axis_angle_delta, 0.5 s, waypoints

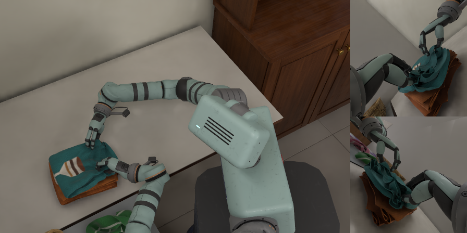R 557 -254 73, 27 63 -73, 29 67 68, 11, tips 13 26 104, 18 49 106, 4 50 105. L 514 -154 77, 64 -22 -73, -69 24 -68, 11, tips 13 -27 105, 18 -50 105, 3 -52 105. Base. Camera 329 569 1331, -5 -60 -80, -100 7 1

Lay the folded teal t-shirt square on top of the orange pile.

right position: -0.1 -0.2 0.0; rotation: -0.58 0.54 -0.61 0.5; gripper: 0.0; thumb: 0.1 1.2 -0.3; index: 0.0 -1.1 -0.3; middle: 0.0 -0.7 -0.2
left position: -0.1 0.1 0.0; rotation: 0.58 0.81 -0.11 0.4; gripper: 0.0; thumb: 0.1 -1.6 -0.5; index: -0.1 1.1 -0.3; middle: 0.0 0.7 -0.2
base: 0.0 0.0 0.0
